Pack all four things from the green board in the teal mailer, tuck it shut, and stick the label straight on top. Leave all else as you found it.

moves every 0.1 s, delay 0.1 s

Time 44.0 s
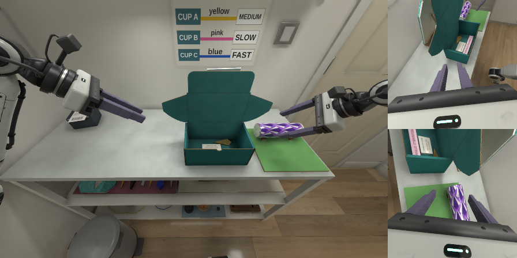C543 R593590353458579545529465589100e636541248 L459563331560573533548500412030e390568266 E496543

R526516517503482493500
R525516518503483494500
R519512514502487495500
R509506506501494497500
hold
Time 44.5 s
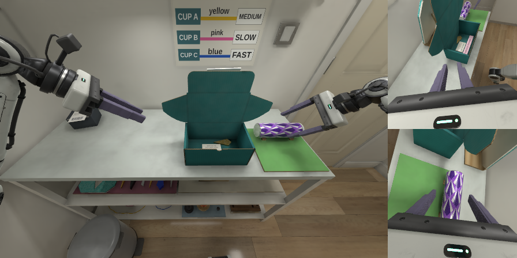C543 R605598361453581535499460592100e630548262 L458563331560573533548500413030e390568266 E496543

hold
hold
R500515508500500500497
R500529514e491508515
R500533515
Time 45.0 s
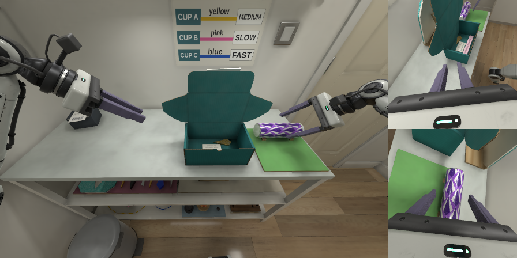C543 R605602364454581535498460591100e629549264 L458563331560573533548500412030e390568267 E496543

R501527514
R501521510500501499497
R501514506
R500507502500500499497
R500502501
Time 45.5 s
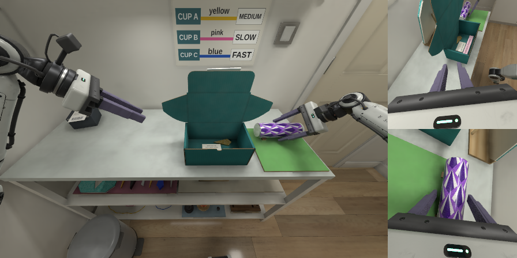C543 R606614369454582535499460592091e624553271 L458562331560573533548500412030e390568266 E496543

hold
R500500500
R500500500500500500492
hold
R500500500500500500492
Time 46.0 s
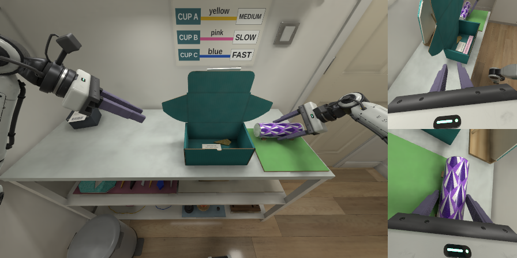C543 R606614369454582535498460592083e624553272 L459562331560573533548500412030e390568266 E496543

hold
R500501499500500500492
hold
R500499499500500500492
R500486496499500500500
